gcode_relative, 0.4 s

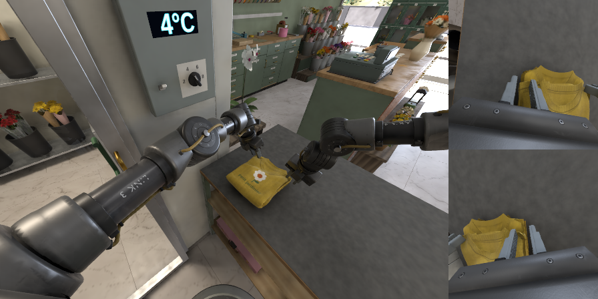R 563 -234 858, 29 7 -96, -64 -73 -24, 26. L 695 -92 859, 11 -39 -92, -73 -65 19, 26. Base. Camera 133 8 1400, 73 7 -68, 10 -100 0

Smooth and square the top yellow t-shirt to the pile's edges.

T1 G91 G1 X1.6 Y1.1 Z0.1 A0.0 B0.0 C0.0 S20.1
T2 G91 G1 X-1.2 Y-1.7 Z-0.2 A0.0 B0.0 C0.0 S20.0
